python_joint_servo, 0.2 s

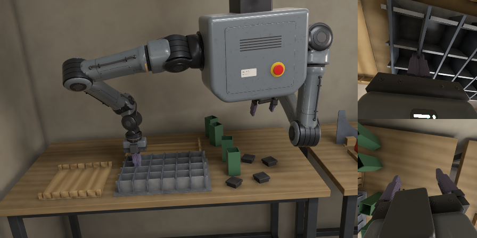R joints -14 -8 4 132 -24 -93 8, 408 -210 169, 43 4 -90, 15 -99 2, 94. L joints 50 84 -94 118 -51 -23 -74, 258 419 49, 0 0 -100, -18 -98 0, 5. Torso joints 567. Base. Camera -1113 416 742, 93 -13 -34, -17 -98 -8
right.servo_j([-0.242, -0.133, 0.064, 2.311, -0.417, -1.622, 0.141])
right.gripper.move(0.094)
left.servo_j([0.878, 1.463, -1.643, 2.063, -0.897, -0.401, -1.292])
left.gripper.move(0.005)
torso.move(0.567)
base.move(0.000, 0.000, 0.000)

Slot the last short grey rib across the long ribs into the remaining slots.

right.servo_j([-0.242, -0.134, 0.064, 2.311, -0.417, -1.622, 0.139])
left.servo_j([0.872, 1.453, -1.644, 2.053, -0.894, -0.402, -1.293])
left.gripper.move(0.000)
